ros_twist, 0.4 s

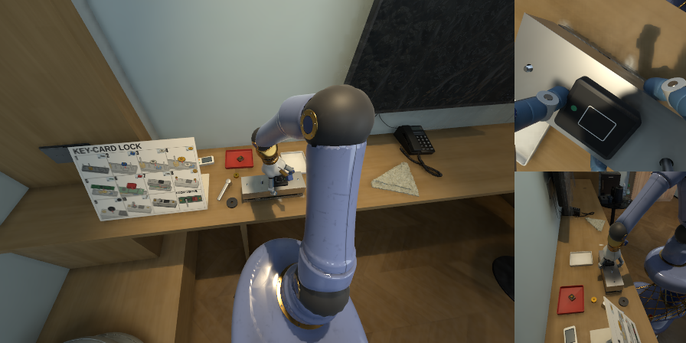R 454 -3 76, 1 -29 -96, -1 96 -29, 81, tips 0 -40 145, 47 26 146, -46 24 146. Camera 16 142 701, 62 -8 -78, -12 -99 0

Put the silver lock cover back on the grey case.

twist: {linear: {x: 0.001, y: -0.001, z: -0.022}, angular: {x: 0.00, y: 0.00, z: 0.00}}
gripper: {position: 0.066}
thumb: {thumb_x: 0.000, thumb_y: 0.000, thumb_z: 0.000}
index: {index_x: 0.000, index_y: 0.000, index_z: 0.000}
middle: {middle_x: 0.000, middle_y: 0.000, middle_z: 0.000}
